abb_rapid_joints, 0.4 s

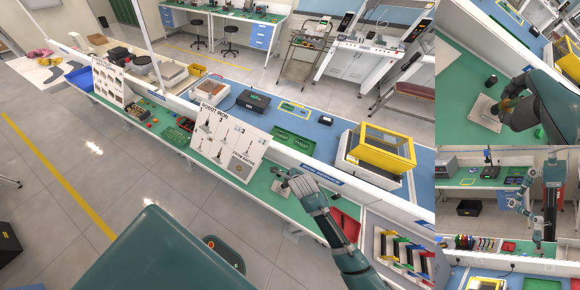R joints 27 33 -53 103 11 -70 58, 523 -82 91, 0 2 -100, 100 -3 0, 19, tips 14 30 124, 23 62 124, 6 66 125, -10 42 56, -22 42 51. Torso joints 892. Base. Camera 114 38 755, 49 34 -80, 56 -83 0
MoveAbsJ [27.0,32.8,-53.3,102.6,10.9,-70.4,57.5], vmax, fine, tool0;
g_MoveTo 19.4;
Set_thumb [13.6,29.6,123.7];
Set_index [23.3,62.4,124.3];
Set_middle [5.7,65.5,125.5];
Set_ring [-9.8,42.4,55.8];
Set_little [-21.8,41.5,51.0];
Set_torso [892.3];
Set_base [0.0,0.0,0.0];

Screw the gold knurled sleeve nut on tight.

MoveAbsJ [25.8,15.5,-47.0,93.2,-8.1,-100.3,88.3], vmax, fine, tool0;
g_MoveTo 4.0;
Set_thumb [16.8,47.4,118.0];
Set_index [22.3,57.6,123.0];
Set_middle [5.4,53.4,120.5];
Set_ring [-10.0,42.5,55.7];
Set_little [-21.0,40.7,51.5];
Set_torso [893.4];
Set_base [0.0,-0.1,0.0];
